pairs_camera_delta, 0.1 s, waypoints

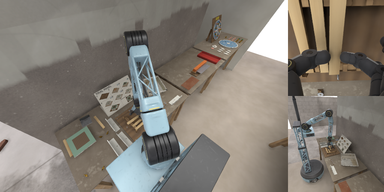R -56 202 1137, -2 63 78, -63 -61 48, 16, tips 0 -22 158, 30 95 176, 0 17 160, -30 95 176. Base. Head -43 50. Camera 1082, 0 -64 -77

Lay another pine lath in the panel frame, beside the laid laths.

position x=+19 y=-12 z=+25 rotation rx=+0.2 ry=-1.8 rz=-2.6 grip=-15 thumb thumb_x=+0 thumb_y=+8 thumb_z=-4 index index_x=+0 index_y=+0 index_z=+0 middle middle_x=+0 middle_y=-10 middle_z=-6 ring ring_x=+0 ring_y=+0 ring_z=+0 | base forward=+0 left=+0 turn_left=+0.0 | head pan=+0.7 tilt=+0.0
